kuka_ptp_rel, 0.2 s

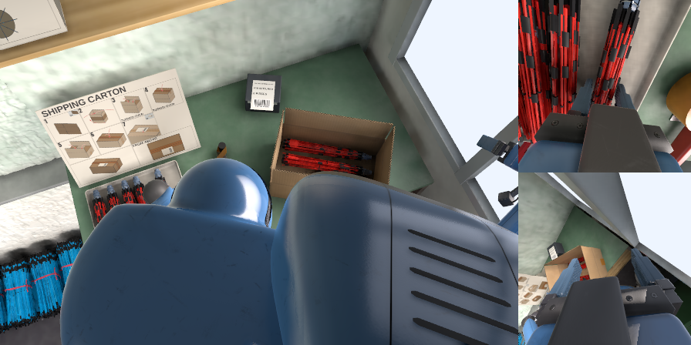R joints 10 22 118 26 -107 4, 594 -209 447, 53 34 -78, 12 -94 -33, 94. L joints 74 -3 79 3 -69 -23, 182 540 24, 8 9 -99, 79 -61 0, 43. Torso joints 841. Base. Camera -58 82 1416, 32 17 -93, 47 -88 0

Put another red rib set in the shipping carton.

L: PTP_REL {A1 -0.08, A2 0.11, A3 -0.21, A4 -0.06, A5 0.08, A6 0.08}
L: GRIP(30.9)
